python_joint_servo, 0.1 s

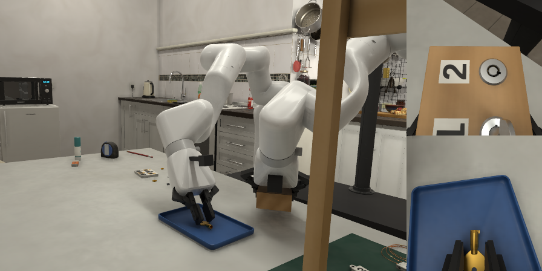R joints 17 37 1 96 63 43 -109, 657 -38 34, 12 68 -73, 98 -18 0, 21. L joints 29 31 -8 97 37 80 -139, 469 24 61, -52 -37 -77, -58 81 0, 80. Camera 1143 513 325, -65 -74 -15, -75 66 3
right.servo_j([0.294, 0.653, 0.011, 1.671, 1.094, 0.749, -1.904])
right.gripper.move(0.021)
left.servo_j([0.515, 0.534, -0.147, 1.694, 0.650, 1.400, -2.423])
left.gripper.move(0.080)

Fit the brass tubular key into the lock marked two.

right.servo_j([0.296, 0.636, 0.007, 1.674, 1.082, 0.759, -1.887])
right.gripper.move(0.000)
left.servo_j([0.514, 0.532, -0.147, 1.692, 0.649, 1.403, -2.422])
left.gripper.move(0.070)
